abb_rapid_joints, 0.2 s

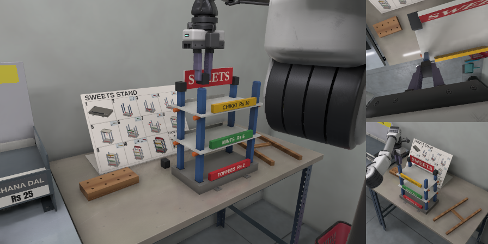R joints 80 109 -76 107 -67 97 31, 653 -172 364, -1 0 -100, -1 -100 0, 23. Torso joints 663. Base. Camera 104 289 457, 77 -56 -31, -58 -81 1
MoveAbsJ [80.1,109.0,-75.9,107.0,-67.1,97.3,31.4], vmax, fine, tool0;
g_MoveTo 22.5;
Set_torso [663.0];
Set_base [0.0,0.0,0.0];

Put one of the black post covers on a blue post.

MoveAbsJ [80.1,108.7,-76.3,107.3,-67.5,97.0,31.1], vmax, fine, tool0;
g_MoveTo 13.0;
Set_base [0.1,0.0,0.0];
